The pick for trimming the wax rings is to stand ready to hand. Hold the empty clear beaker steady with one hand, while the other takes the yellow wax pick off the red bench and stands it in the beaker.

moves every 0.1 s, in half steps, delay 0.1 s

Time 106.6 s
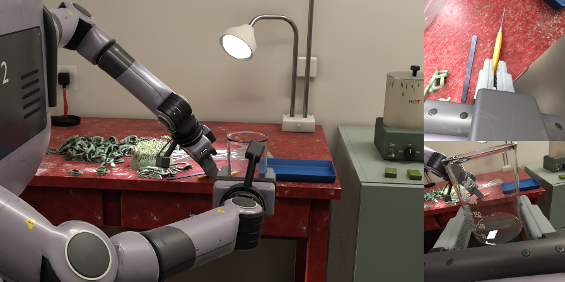C516 R518591508510500599599500490068e465581400 L506622598541579544550521416007e426534587

L506426458483488512500
L507434443476484516500
L507446437474480519500
L508452432472480519500
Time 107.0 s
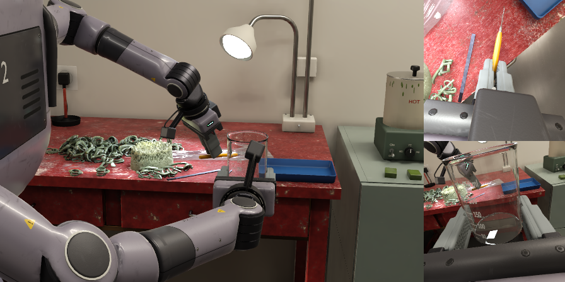C516 R518591508510500599599500490068e465581400 L507605589530588538557515419007e425533587

L510452432471480520500
L509448430471480520500
L508448432472480519500
L510448432472480519500
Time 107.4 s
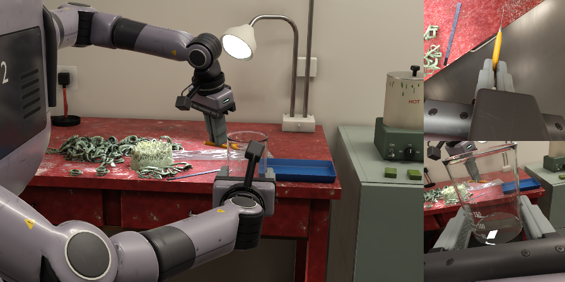C516 R518591508510500599599500490068e465581400 L509596577515596524566509426007e431534586

L510448432472480519500e553494489
Re497496503 L510446432472480519500e552488486
L509448434472480519500
L509446434472480519500
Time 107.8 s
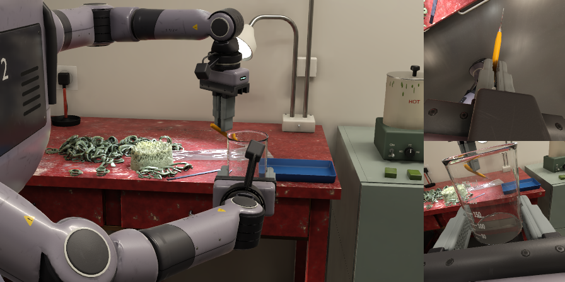C516 R518591508510500599599500490068e464580400 L510585563499600506576505435007e442533584

L510446432472480519500
L510444432472480519500
L511444434472480519500
L512442433472480519500
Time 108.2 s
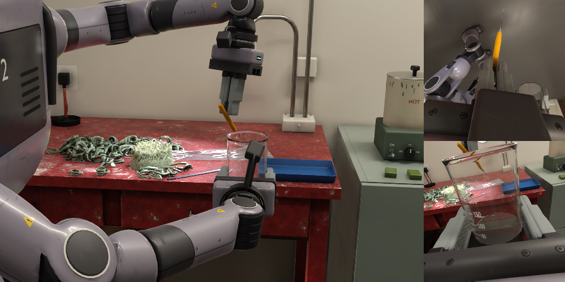C516 R518591508510500599599500490068e464580400 L512573549485598485584505446007e452532580

L512442433472480519500
L512442433472480519500
L511442434472480519500e528486481
L512442433474480519500
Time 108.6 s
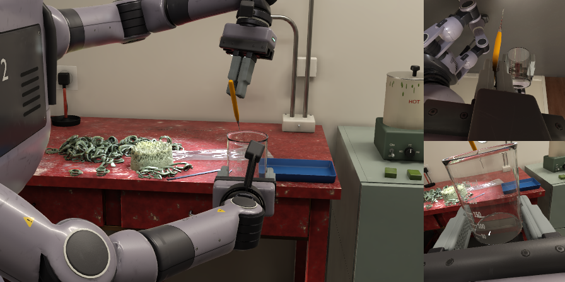C516 R518591508510500599599500490068e464580400 L515561535476590464591508458007e460530576

L513442435474480517500
L513442435472480517500
L513444435472480519500
L516462430472480519500
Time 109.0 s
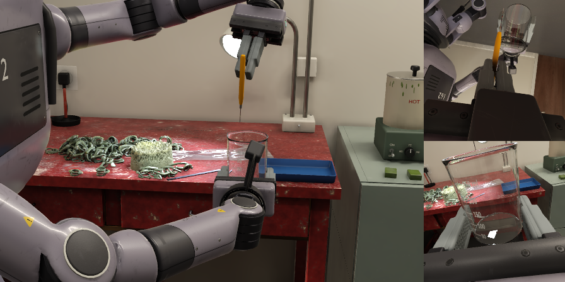C516 R518591508510500599599500490068e464580400 L517549521472577443595513470007e466528572

L517484428474480519500
L516500438480484515500
L512506452486488509500
L507506475493494504500
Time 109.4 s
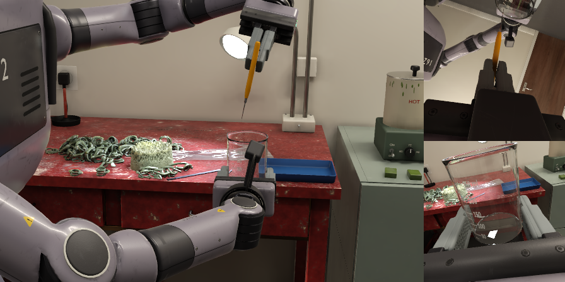C516 R518591508510500599599500490068e464580400 L520544506471562427596521480007e469530569

L502502493
hold
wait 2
L498500501
L498502501
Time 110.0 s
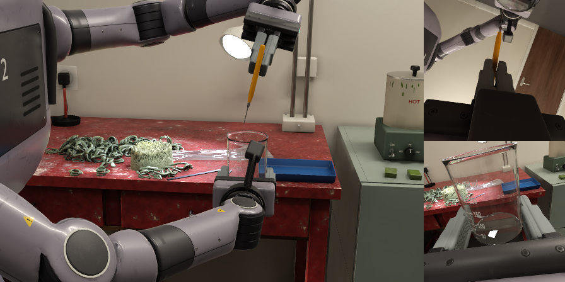C516 R518591508510500599599500490068e464580400 L521545503472559424596522482007e470531568

L498502501
hold
hold
L498520501
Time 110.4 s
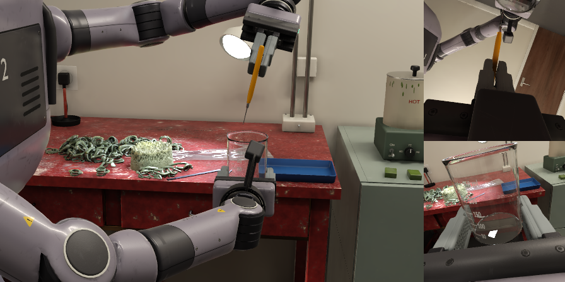C516 R518591508510500599599500490068e464580400 L521545503472559424596522482007e470531569

L496544501
L495568504
L493582504500498500500e485522513
L492580502e487520511
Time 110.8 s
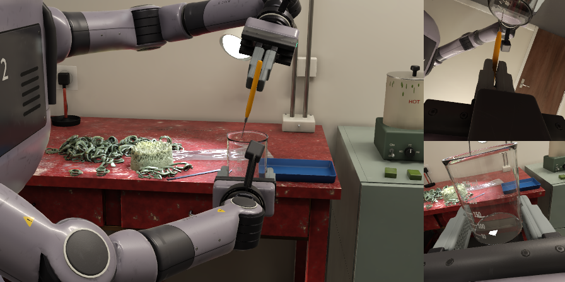C516 R518591508510500599599500490068e464580400 L520554503472559424596522482007e468534570

L492570502e490520507
L494552502e495516504
L496538501500500500513e495506504
L498518501e500504500
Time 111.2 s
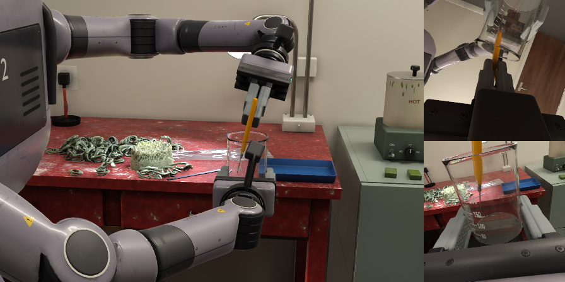C516 R518591508510500599599500490068e464580400 L518568503472559424596523482007e466539572

L500504500
hold
hold
hold
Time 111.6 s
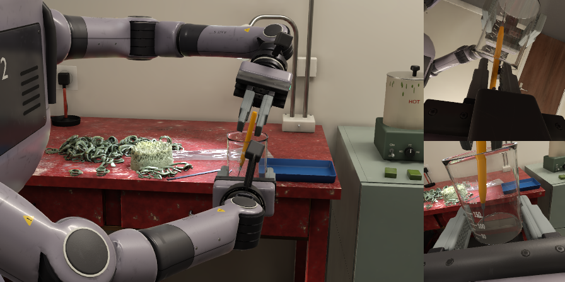C516 R518591508510500599599500490068e464580400 L518571503472559424596522482020e465539572

L501496502
L505476515
L508456525503502497540
L502460520511510488540
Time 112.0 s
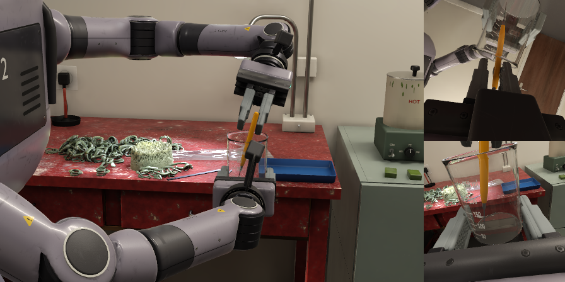C516 R518591508510500599599500490068e464580400 L519569505472559424596522482020e465538572

L496476508517518482540
L493490498521522479534
L492496494522524478500
L491498492524524476500
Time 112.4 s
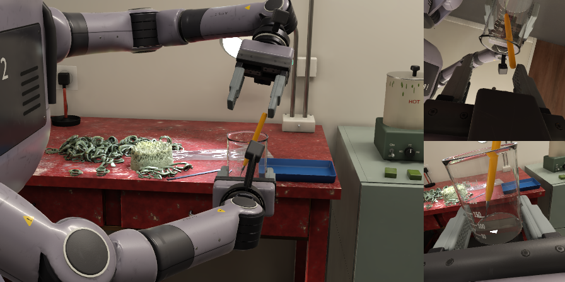C516 R518591508510500599599500490068e464580400 L519563507472572436595512472060e468534570

L492496494524522476500
L492496494522522476500
L494496494522524476500
L494496494522524476500
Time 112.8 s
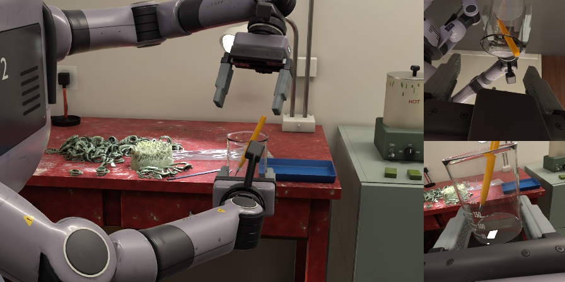C516 R518591508510500599599500490068e464580400 L517562506476584451591503459094e469532569

L494496495522522478500
L494496495522522478500e508480491
L496496493524522476500
L496496495522522476500
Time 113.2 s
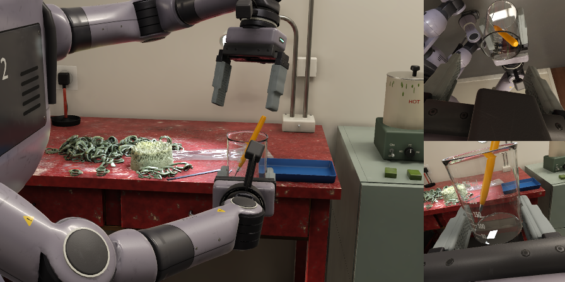C516 R518591508510500599599500490068e464580400 L516561505484594470583496444094e471528568

L494498495522522476500
L494500495522522476500
L496500493524524476500
L498500494524524478500
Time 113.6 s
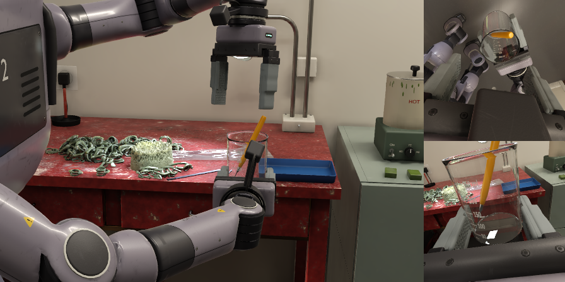C516 R518591508510500599599500490068e464580400 L515560504498599487571492431094e472525566

L498502494522522478500
L496502495522522476500
L496502495522522476500
L498502494522522478500
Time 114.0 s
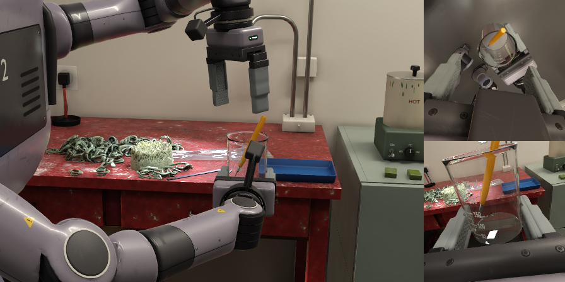C516 R518591508510500599599500490068e464580400 L515560503517598505555494417094e474523564

L500502494521520479500e505484490
L498500494517518482500
L498498494513512488500
L499500498506506494500
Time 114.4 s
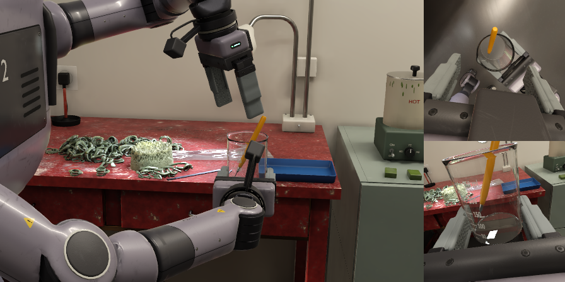C516 R518591508510500599599500490068e464581400 L514561501531594514544499410094e475521562

hold
hold
hold
L504518501
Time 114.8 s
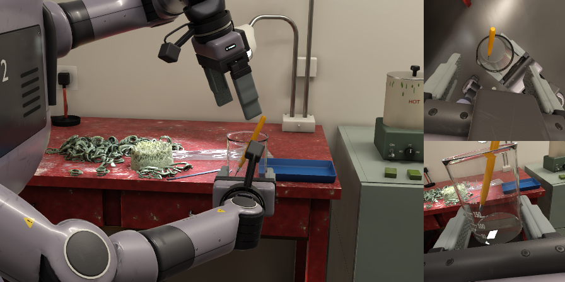C516 R518591508510500599599500490068e464581400 L514560501534593516541500409094e475520562

L509538503
L514556504
L516564505
L519566509
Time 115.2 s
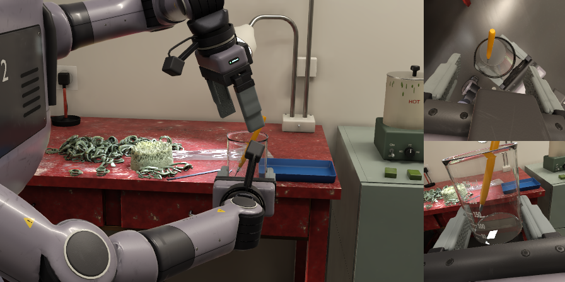C516 R518591508510500599599500490068e464581400 L516567501534593515541500409094e475524562

L519560509
L515546508
L512532505
L508516504
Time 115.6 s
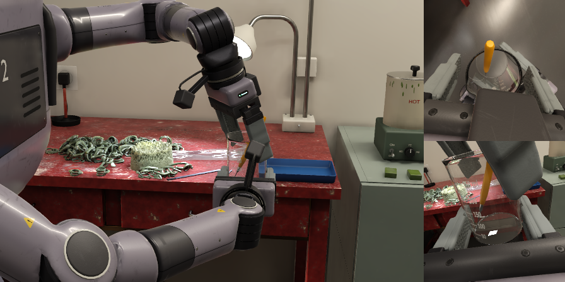C516 R518591508510500599599500490068e464581400 L520580503534593515541500409094e475529563

L503506501
hold
L498500501500500500460
L500500500500500500460
L500500500500500500460
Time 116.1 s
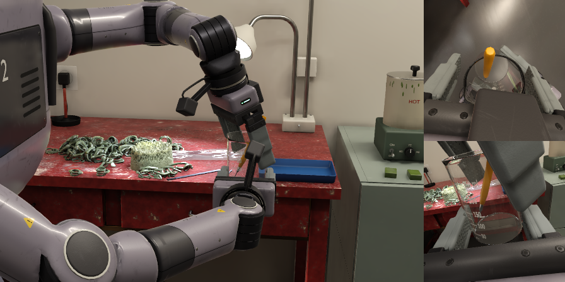C516 R518591508510500599599500490068e464581400 L521582504534593515541500409094e475530563

hold
L500500500500500500460
L500500500500500500490
L500500500500500500490
L500500500500500500490
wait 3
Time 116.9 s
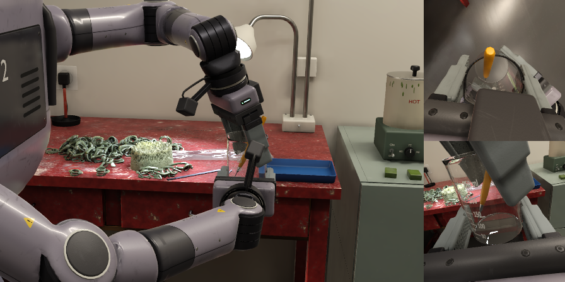C516 R518591508510500599599500490068e464581400 L521582503534593515541500409071e475530563

hold
hold
R500500500500500500526
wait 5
R498500486
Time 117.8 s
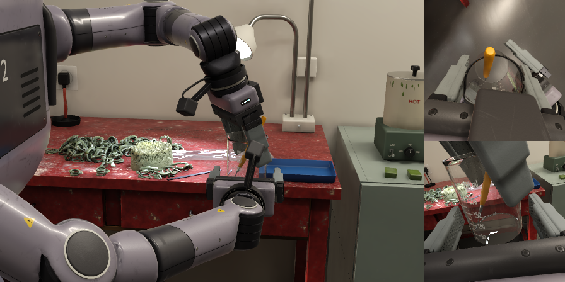C516 R518591508510500599599500490094e464581400 L521582503534593515541500409071e475530563

R497500463
R495500437 L496500514500498500500
R491500419 L492502540500494500500
R489502419e491508419 L487506571500492500500
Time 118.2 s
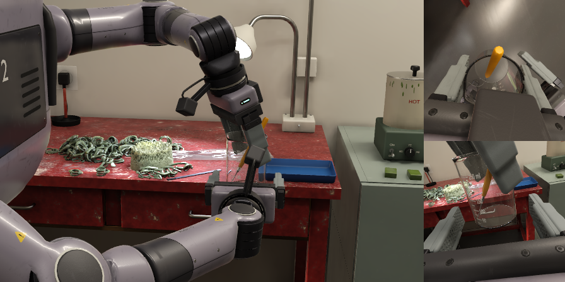C516 R518591498511500599599500489094e464582392 L520582506534593515542500409071e474530564

R491500438e493504437 L483510593500490500500
R494498462e495502464 L482510609500490500500
R497498484e496502487 L479510612500488500500
Re499500498 L479510614500488500500
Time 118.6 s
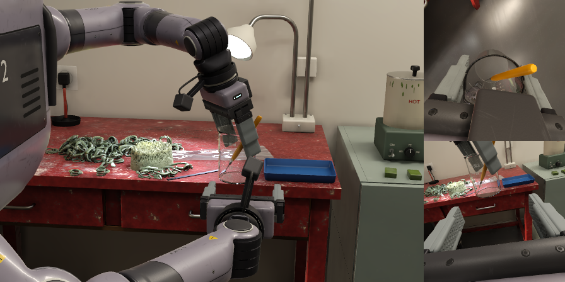C516 R516591486510501599599500490094e462584378 L516584529532593518549500413071e456532578

L481512611502488499500
L481510613502488499500
R500500500 L479510614500488500500
L479510614500488500500
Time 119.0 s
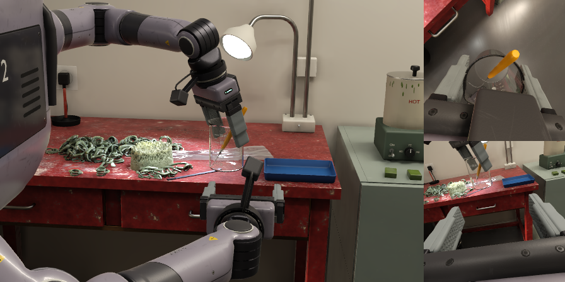C516 R516591487510500599599500490094e462584378 L512587553531593521556500417071e437533585

L481510613500488500500
L481510613500488500500
L481510613499488498500
L482510615501488497500e453504502
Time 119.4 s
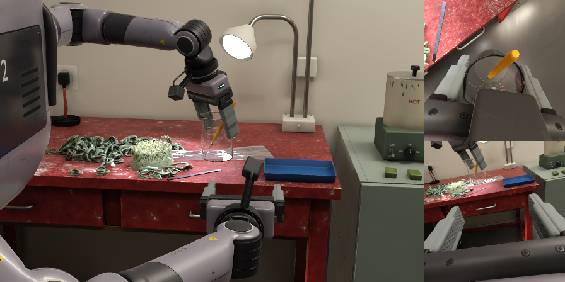C516 R516591486510500599599500490094e462584378 L508589577529593523563500423071e423533587

Re501502497 L481510613502488499500e463508501
L481510613500488500500
L481508611500488500500
L481510613502488499500
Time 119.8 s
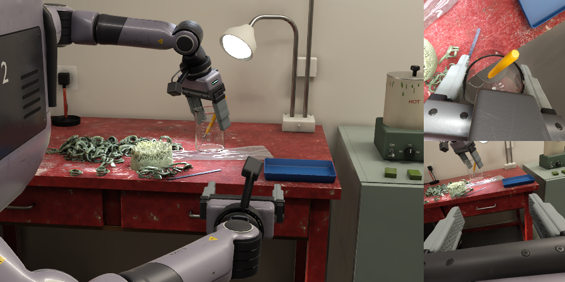C516 R516591486510500599599500490094e463584378 L505592601526593525570500428071e417534587

L481510613501488497500
L484524602501490497500
L485550585502490499500
L491570557
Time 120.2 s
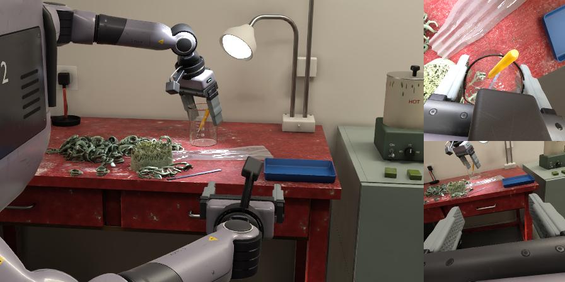C516 R516591486510500599599500490094e463584378 L501596621526593528574499433071e417534587

L496578526
L501566504
L501546497500498500500
L501524497
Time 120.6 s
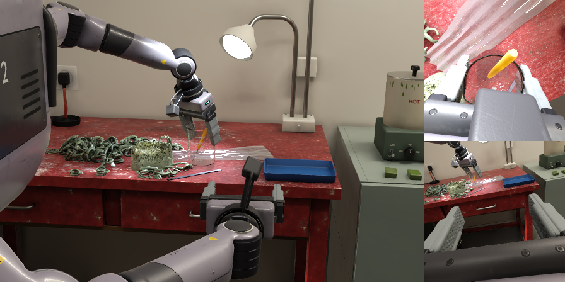C516 R516591487510500599599500490094e463584378 L501612626525593528576500435071e423534587

L499512498
hold
hold
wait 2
R503502503
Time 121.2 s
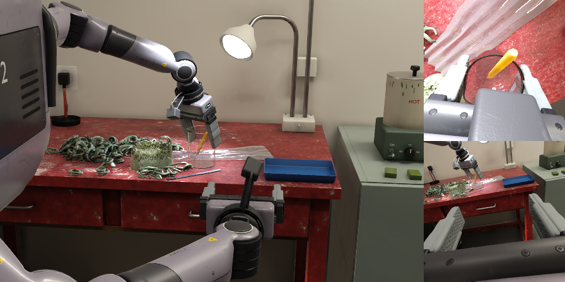C516 R516591486510500599599500490094e462584378 L501612626524593529576500435071e423534587

hold
hold
hold
L499510496500500500523
hold
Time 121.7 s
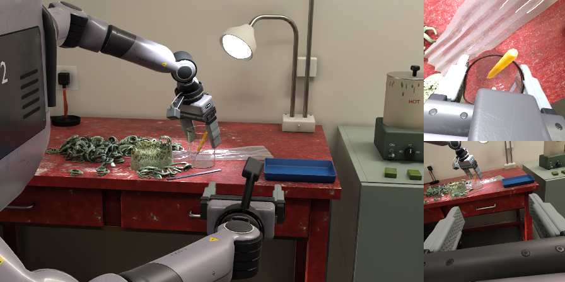C516 R516591487510500599599500490094e463584379 L501612626524593529576500435071e423534587

hold
hold
L502502499
hold
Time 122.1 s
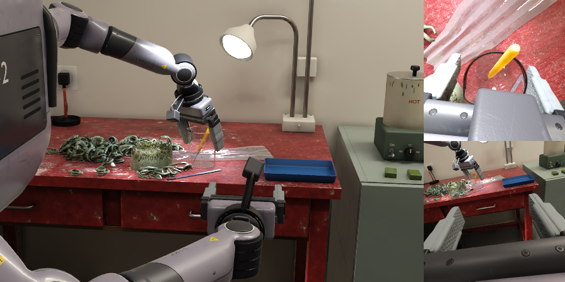C516 R516591487510500599599500490094e463584379 L500613626524593529576500435094e423534587

L499488498
R500500500 L496466493
Re500498500 L492440488e465502501
L487420485498502501500e458504499
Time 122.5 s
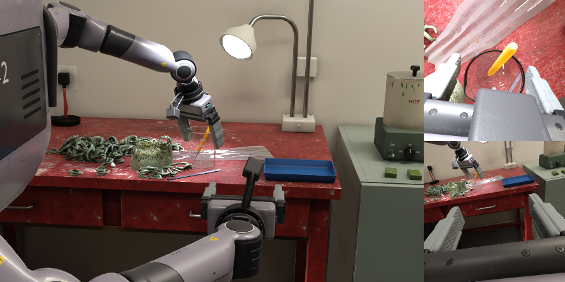C516 R516591487510500599599500490094e463584378 L500608625524593529576500435094e419534587

L488420468e460502498
L486436443e461500497
L488460422
L489484411
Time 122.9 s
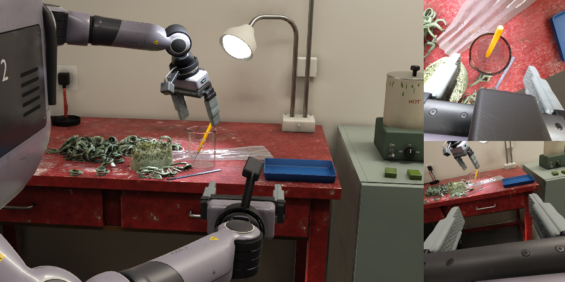C516 R516591487510500599599500490094e462583379 L498594619525593528576500434094e413534587

L491500419
L494502435
L497502459
L498502482
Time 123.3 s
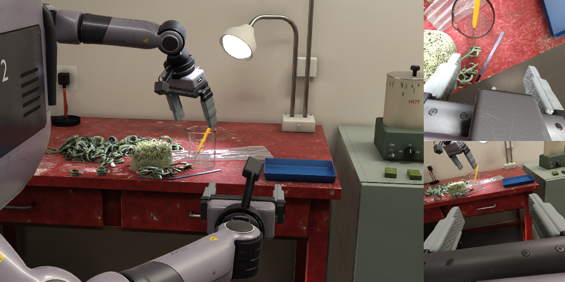C516 R516591487510500599599500490094e462584379 L496591602525592529576500435094e409534586

hold
hold
L500500500
hold
hold
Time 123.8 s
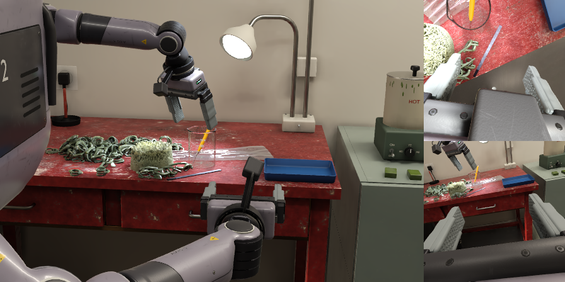C516 R516591487510500599599500490094e462584379 L495592600525593528576500435094e409533586

L502498499
hold
hold
hold
hold
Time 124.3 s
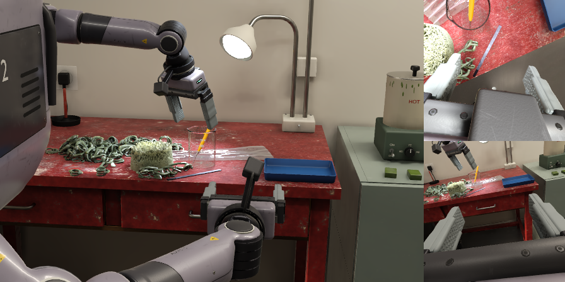C516 R516591487510500599599500490094e462584379 L496591600525593528576500435094e409533586

hold
hold
hold
hold
